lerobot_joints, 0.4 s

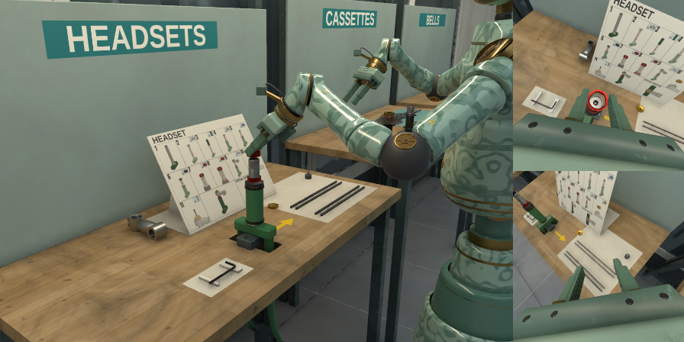R joints 44 54 -25 131 97 -99 -133, 459 -211 1115, 51 40 -76, 62 -79 0, 53. L joints 48 47 -34 105 67 -91 -121, 597 312 1059, 68 -3 -73, -4 -100 0, 34. Torso joints 381. Base. Camera 165 1318 1349, 37 -88 -30, -92 -39 -1
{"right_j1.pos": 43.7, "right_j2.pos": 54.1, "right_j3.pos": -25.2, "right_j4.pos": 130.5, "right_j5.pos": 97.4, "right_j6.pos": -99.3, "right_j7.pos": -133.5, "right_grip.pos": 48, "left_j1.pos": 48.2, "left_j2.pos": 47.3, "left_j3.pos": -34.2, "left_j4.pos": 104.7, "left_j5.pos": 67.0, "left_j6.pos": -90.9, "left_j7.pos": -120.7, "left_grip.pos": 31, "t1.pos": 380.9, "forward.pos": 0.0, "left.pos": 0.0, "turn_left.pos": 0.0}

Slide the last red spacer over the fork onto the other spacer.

{"right_j1.pos": 43.7, "right_j2.pos": 54.1, "right_j3.pos": -25.2, "right_j4.pos": 130.5, "right_j5.pos": 97.4, "right_j6.pos": -99.2, "right_j7.pos": -133.5, "right_grip.pos": 48, "left_j1.pos": 47.6, "left_j2.pos": 47.3, "left_j3.pos": -34.3, "left_j4.pos": 104.6, "left_j5.pos": 66.2, "left_j6.pos": -90.0, "left_j7.pos": -120.9, "left_grip.pos": 22, "t1.pos": 380.9, "forward.pos": 0.0, "left.pos": 0.0, "turn_left.pos": 0.0}
